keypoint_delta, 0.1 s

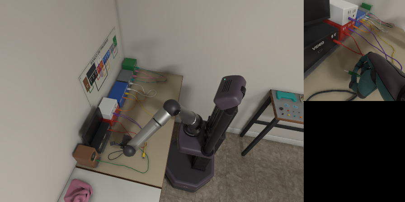R -211 1194 574, -37 93 6, 13 -1 99, 0, tips 17 36 106, 19 54 108, 6 45 63, -10 43 56, -22 42 51. Base. Camera 1220, 0 78 63, 100 0 0

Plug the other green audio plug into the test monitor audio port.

R457491467500500499504500507t501506497i501493496m500500500r500500500l500500500 B500500500
